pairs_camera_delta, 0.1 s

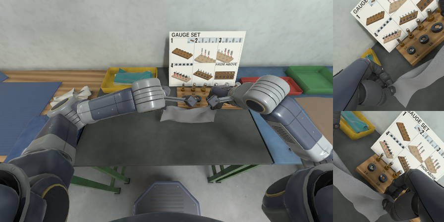R 189 -17 527, -1 54 84, -17 -83 53, 0, tips 16 44 121, 20 58 125, 4 56 125, -13 52 122, -27 54 109. L -10 -15 528, 0 54 84, -14 83 -54, 0, tips 19 -47 123, 20 -62 124, 4 -47 125, -13 -51 121, -28 -52 109. Base. Head 0 54. Camera 583, 0 -58 -81

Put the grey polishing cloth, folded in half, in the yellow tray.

R: position x=-1 y=-1 z=+1 thumb thumb_x=+1 thumb_y=+12 thumb_z=-6 index index_x=+0 index_y=-13 index_z=-5 middle middle_x=+1 middle_y=-5 middle_z=-2 ring ring_x=+0 ring_y=+0 ring_z=+0 little little_x=+0 little_y=+0 little_z=+0 | L: position x=-1 y=+0 z=+1 thumb thumb_x=-1 thumb_y=-18 thumb_z=-9 index index_x=+0 index_y=+8 index_z=-2 middle middle_x=+0 middle_y=+5 middle_z=-3 ring ring_x=+0 ring_y=+0 ring_z=+0 little little_x=+0 little_y=+0 little_z=+0 | base forward=+2 left=+55 turn_left=+0.2
